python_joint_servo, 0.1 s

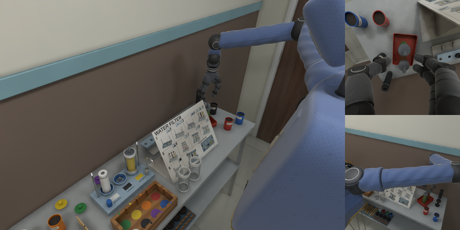R joints 112 63 -122 100 -75 7 54, 721 -537 1074, 1 0 -100, 31 95 0, 56, tips 0 -40 176, 15 39 178, -15 39 178. Torso joints 842. Base. Camera 51 558 1822, 54 -60 -58, -74 -68 2
arm.servo_j([1.955, 1.097, -2.138, 1.753, -1.314, 0.114, 0.941])
arm.gripper.move(0.056)
arm.move_thumb(0.000, -0.040, 0.176)
arm.move_index(0.015, 0.039, 0.178)
arm.move_middle(-0.015, 0.039, 0.178)
torso.move(0.842)
base.move(0.000, 0.000, 0.000)

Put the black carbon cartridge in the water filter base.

arm.servo_j([1.963, 1.074, -2.131, 1.666, -1.327, 0.130, 0.820])
arm.gripper.move(0.051)
arm.move_thumb(0.000, -0.037, 0.176)
arm.move_index(0.015, 0.036, 0.178)
arm.move_middle(-0.015, 0.036, 0.178)
